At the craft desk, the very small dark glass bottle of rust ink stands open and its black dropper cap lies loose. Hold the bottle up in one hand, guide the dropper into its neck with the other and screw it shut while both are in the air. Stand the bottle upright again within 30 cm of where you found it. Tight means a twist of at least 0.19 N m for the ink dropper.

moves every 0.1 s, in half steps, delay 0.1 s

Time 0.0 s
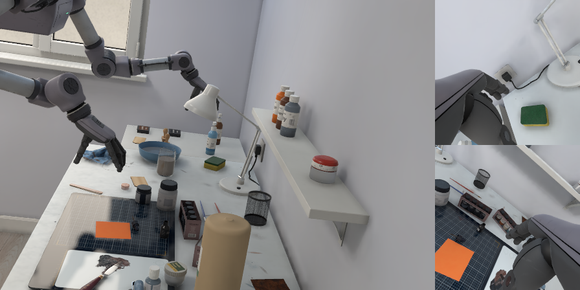C516 R436628603500600500600500509096t515488623i526605624m505606625r484606622l460602603e343557562 L498628806500600500400500491096t515512623i526395624m505394625r484394622l460398603e399590778

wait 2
Rr501490501l500498501
Rr504458494l505476507
Rr505437467l511447495
Rr504448447l512439467
Rr501477457l507461453
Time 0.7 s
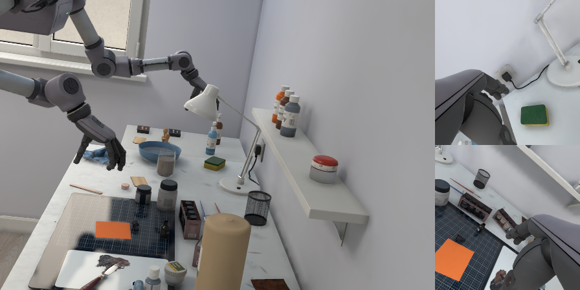C516 R436628603500600500600500509096t515488623i526605624m505606625r488563614l466576610e343557562 L498628806500600500400500491096t515512623i526395624m505394625r484394622l460398603e399590778

Rr500496478l502489465
Rr500499493l499502485
Rr500500495l500501494
hold
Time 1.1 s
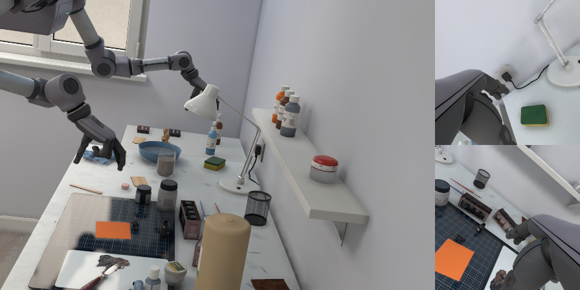C516 R436628603500600500600500509096t515488623i526605624m505606625r489539570l473538563e343557562 L498628806500600500400500491096t515512623i526395624m505394625r484394622l460398603e399590778

Rr500501498 Lr501511501l500502501
Lr504542494l505524507
Lr505563467l511553495
Lr504551447l512561467
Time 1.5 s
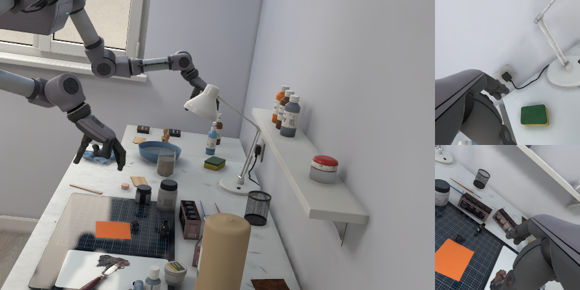C516 R436628603500600500600500509096t515488623i526605624m505606625r489540566l473537560e343557562 L498628806500600500400500491096t515512623i526395624m505394625r485410623l462404606e399590778

Lr501523457l507539453
Lr500504479l502511465
Lr500501493l499498485
Lr500500495l500499494
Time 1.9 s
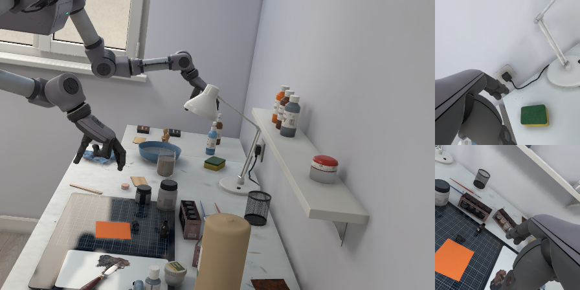C516 R436628603500600500600500509096t515488623i526605624m505606625r489540566l473537560e343557562 L498627806500600500400500491096t515512623i526395624m505394625r489460572l473464566e399590778

R507504504503498500500t500503501i500497501m500496500 L484496494496498499500t500497501i500503501m500504500
R516510512507494501500t500507501i499493501m500493500 L461488483487494496500t500493501i499507501m500507500r500499498
R528518523512490505500t500510501i499490501m500490500 L438484476481492494500t500490501i499510501m500510500
R538526530516486506500t500511501i499490500m500489500 L422480469476490491500t500489501i499510500m500511500
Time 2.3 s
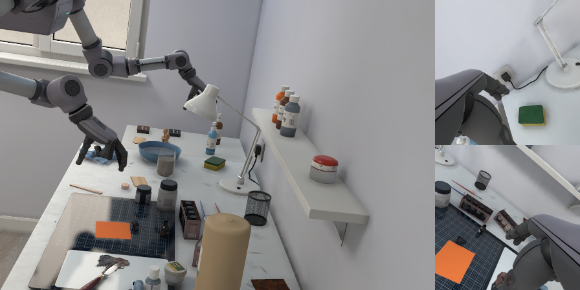C516 R438629604500600502599500511096t515491624i526602625m505603625r489540566l473537560e343560564 L495626804501600496401501489096t515509624i526398625m505397625r489460567l473463560e394591780

R550532538521482506500t500510500i499490500m500489500 L409476463470488491500t500490500i499510500m500511500
R558536543524480506500t500511500i499490500m500489500 L402474459467486491500t500489500i499510500m500511500
R564536546526478507500t500511500i499489500m500489500 L404474460468486490500t500489500i499511500m500511500
R564538548526476507500t500511500i499490500m500489500 L405474461468488490500t500489500i499510500m500511500
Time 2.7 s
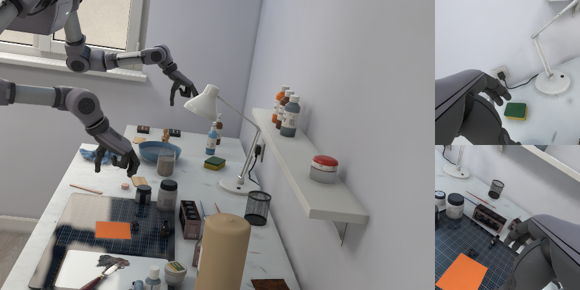C516 R447635612494598516597502523070t515504625i524588626m505589625r489540566l473537560e349578575 L477621796509597478402505479070t515496625i524412626m505411625r489460566l473463560e368590791

R561536546524478506500t500511500i499490500m500489500 L418478462471490493500t500489500i499510500m500510500
R555532543524480506500t500510500i499490500m500489500 L434482469476492494500t500490499i500504499m500505499r500500499l500500499
R548528533520484505500t500508500i500495500m500495500 L454488476483496495500t500502500i500501500m500501500
R536522525514488505500t500503500i500496500m500496500 L480494489t500502500i500501500m500501500
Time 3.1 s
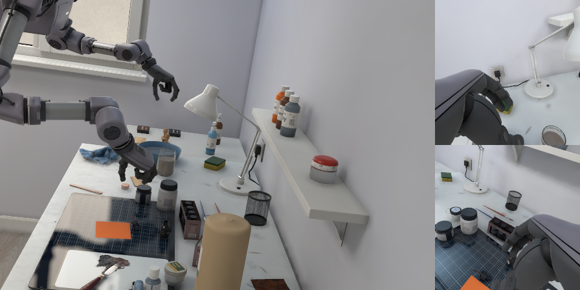C516 R460643622484593533592501540043t515517625i523576626m505575625r489540566l473537560e366591587 L459616787518590461405506470044t515483624i523423626m505423625r489460566l473463560e345572808

R523514516509492502500t500499500m500499500 L497498497497500500500t500501500i500501500m500500501
R512506508t500504499i500495499m500496499r500500499l500500499 Lt501483498i499508499m500507499r500500499l500500499
Rt500501500i500499500m500499500r500500499 Lt500498500i500501500m500501500r500500501l500500501
R499500499500500500500t500502500r500499500 Lt500496500i500502500m500503500l500500501
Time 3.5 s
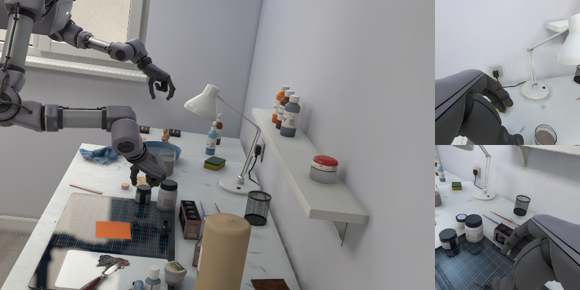C516 R466646627480590539589500546036t515521624i523571626m505571625r489540566l473537560e374595592 L457615786519589458405505470041t515481624i523425625m505425625r489460565l473463559e343567811

Rr500500501 Lt499506501i500497501m500498501
Ri500501500m500501500l500500501 Li500498500
R500504500 L499504501m500498500
R500516500e500516500 L500516500e499514501
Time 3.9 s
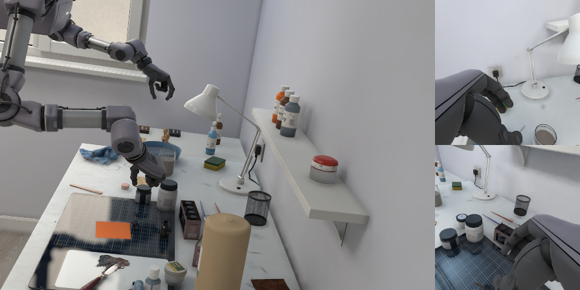C516 R465646627480590539589500546034t515522624i523571626m505571625r489540566l473537559e374595592 L457615786518589458405505470040t515480625i523425626m505426626r489460566l473463560e343567811

R500532500e500534500 L500534500t500501500e499532501
R500546500e500546500 L500548500e500548497
R500554500e502546504 L500554500e497558489
R500552500e500544506 L500550500e498556490
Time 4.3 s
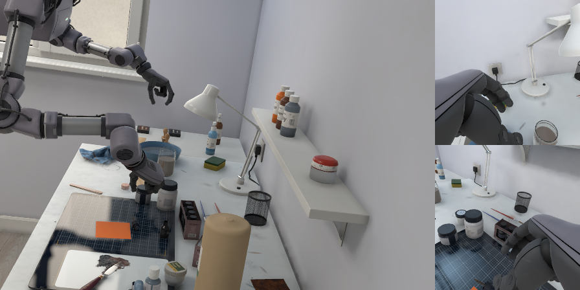C516 R465653627480590539589500546034t515522624i523572626m505571625r489540567l473537560e374601592 L457622786518589458405505470042t515481625i523424625m505424625r489460566l473463560e343573810

R500544500e500542503 L500544500e500546497
R501536501e500540497 L500538500e500538503
R500538500e500540500 L500538500e499540501
R500538500e499540499 L500538500e499538501
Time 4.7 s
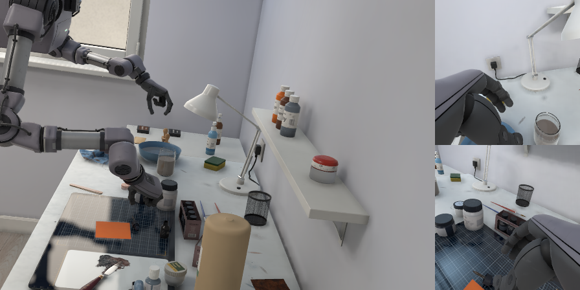C516 R465663627480590539589500546034t515522624i523572626m505571625r489540567l473537560e374610593 L457632786518589458405505470042t515481625i523424625m505424625r489460566l473463560e343584809

R500538500e499540499 L500538500e500536503
R500530500e500538494 L500530500e500526511
R500518500e498526493 L499516499e502512513
L500504500
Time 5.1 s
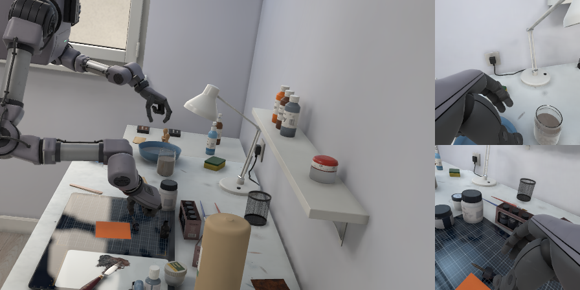C516 R465671627480590539589500546034t515522624i523572626m505571625r489540567l473537560e374620592 L457640786518589458405505470042t515481625i523424625m505424625r489460566l473463560e343591811

hold
hold
hold
R495516512
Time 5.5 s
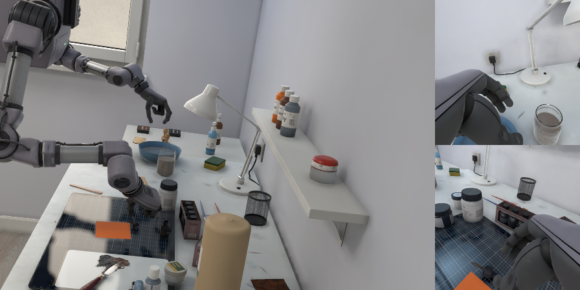C516 R465671627480590539589500546034t515522624i523572626m505571625r489540567l473537560e374620592 L457640786518589458405505470042t515481625i523424625m505424625r489460566l473463560e343591811

R489534520
R486546527
R488548525
R494542516
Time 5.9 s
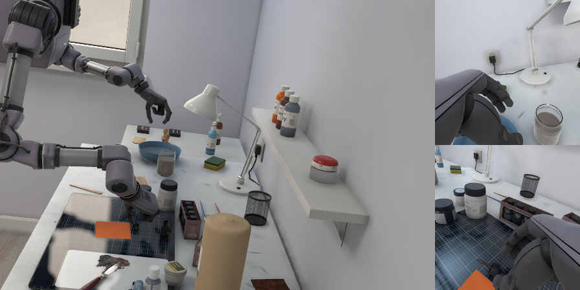C516 R464677630480590539589500546034t515522624i523572626m505571625r489540567l473537560e372623598 L457640786518589458405505470042t515481625i523424625m505424625r489460566l473463560e343591811

R497532506
R500516500
hold
hold
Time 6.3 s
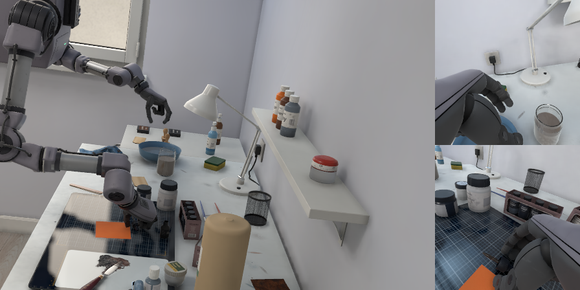C516 R463683632480590539589500546034t515522624i523572626m505570624r489540567l473537560e372625602 L457640786518589458405505470042t515481625i523424625m505424625r489460566l473463560e343591811

R497506497
Rt500502500i500497500m500501501
R497504494t500505500i499494500m500497501
R495502493t500505500
R497490494t500505500i499494500m500497501
R497474497t500505500i499494500m500496501
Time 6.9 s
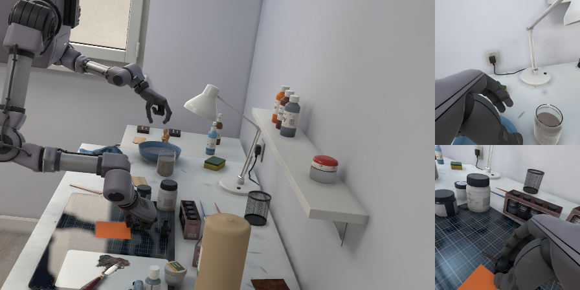C516 R463683632481590539589499546026t515526624i522567626m505568625r489540567l473537560e372624601 L457640786518589458405505470042t515481625i523424625m505424625r489460566l473463560e343591811

R499454499t500504500i499494500m500495500
R499444499t500504500i499493500m500495500
R500438500t500504500i499493500m500495500
R500436500t500505500i499493499m500495500
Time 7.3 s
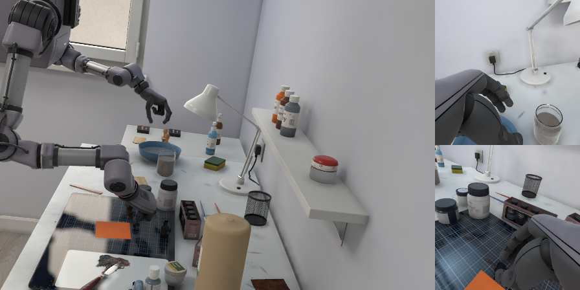C516 R463675631480590538589500546015t515531624i522560626m505563625r489540567l473537560e371623598 L457640786518589458405505470042t515481625i523424625m505424625r489460566l473463560e343591811

R500440500t500505500i499493499m500495500
R499454501t500505500m500495500
R499474501t500505500m500495500
Rt500505500m500495500
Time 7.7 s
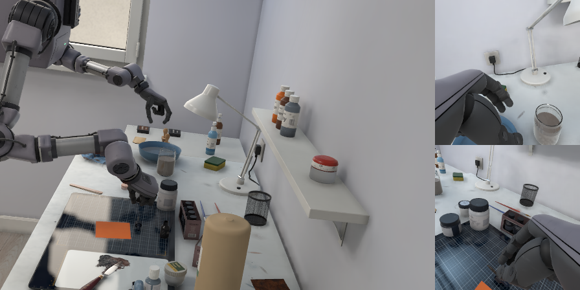C516 R463663631480590538589500545002t515537625i521551625m505557625r489540567l473537560e370620592 L457641786518589458405505470042t515481625i523424625m505424625r489460566l473463560e343591811

Rt500505500m500495500
Rt500506498i500497499m500497499r500500499l500500499
Rt501508497i500495499m500497498r500500498
R503508500499504499500t500501498i500501500m500503499
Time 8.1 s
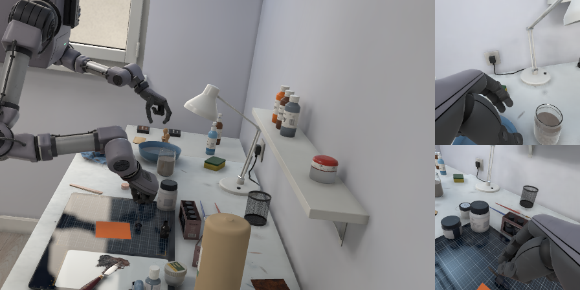C516 R462662632480590539589500546000t515541625i521552625m505551625r489540566l473537560e370620591 L457640786518589458405505470042t515481625i523424625m505424625r489460566l473463560e343591811

R503516500498508496500t500490500i501511500m500513501r500500499
R502524504497512494500t500482500i502517500m500519501r500500501l500500501
R502530504495516493500t500483501m500516501
R503536506494520492500i501512499 L500500500
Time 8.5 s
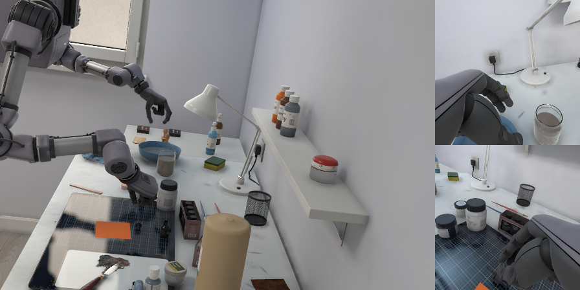C516 R463665632484591538591499541012t515533624i521559626m505562625r489540565l473537559e368621594 L457641786518589458405505470042t515481625i523424625m505424625r489460566l473463560e343591811

R503542503494522492500t500496500m500503500
R503540503493520493500
R504536504493520493500
R504530504495516493500
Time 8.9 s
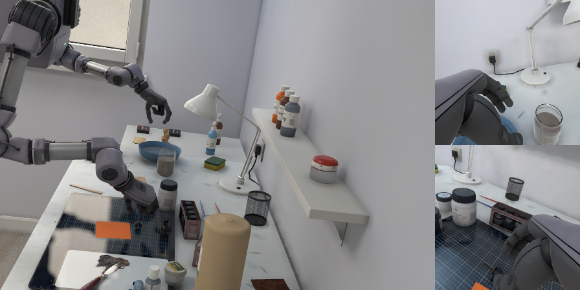C516 R464673632495593536596495527033t515523624i523571625m505571625r489540566l473537560e363624604 L457641786518589458405505470042t515481625i523424625m505424625r489460566l473463560e343592811

R503526503497514494500
R501524501
R500526500
R500526500
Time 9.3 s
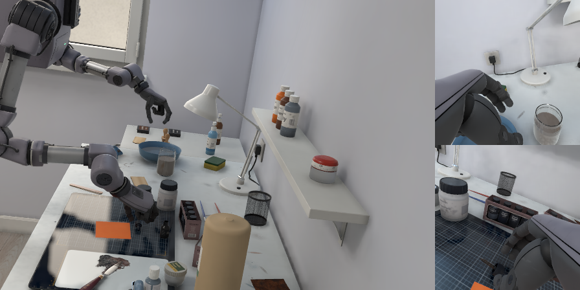C516 R465679633501594534598492518033t515523624i523571625m505571625r489540566l473537560e360626612 L457641786518589458405505470042t515481625i523424625m505424625r489460566l473463560e343592811

R500522500
R500514500
hold
hold
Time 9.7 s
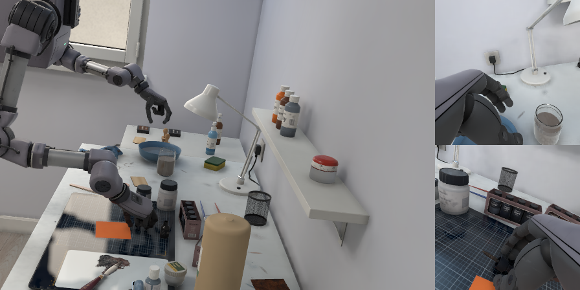C516 R465684633501594534598492518033t515523624i523571625m505571625r489540566l473537560e361627613 L457641786518589458405505470042t515481625i523424625m505424625r489460566l473463560e343592811

hold
Rt500502500i500499500m500498500
Rt500505500i500496500m500495500
Rm500495500
Rt500505500i500496500m500495500
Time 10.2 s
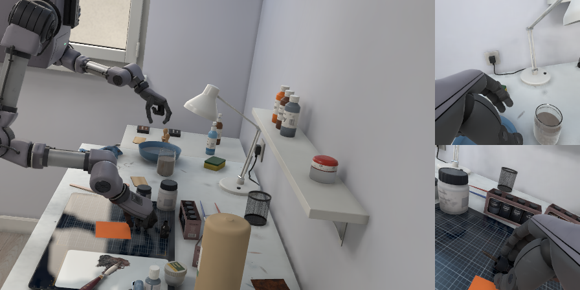C516 R465684633501594534598492518027t515526624i522569625m505568625r489540566l473537560e361626613 L457641786518589458405505470042t515481625i523424625m505424625r489460566l473463560e343592811

Rt500504500i500496500m500495500
Rt500504500i500496500m500495500
Rt500504500i500495500m500495500
Rt500504500i500495500m500495500
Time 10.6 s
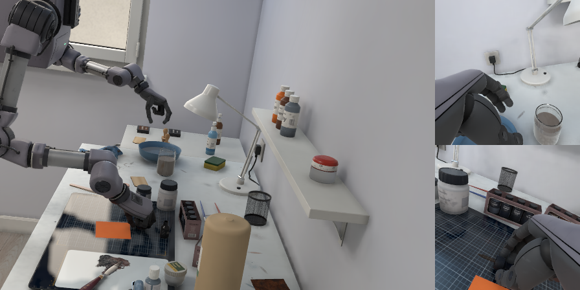C516 R465684633501594534598492518017t515531624i522564625m505562626r489540566l473537560e361626613 L457641786518589458405505470042t515481625i523424625m505424625r489460566l473463560e343592811

Rt500499500i500499500m500494500
R499500501t500503499i500498499m500498499
Rt501511496i500495498m500497497r500500498l500500498
Rt502519494i499492498m500495497r500500497
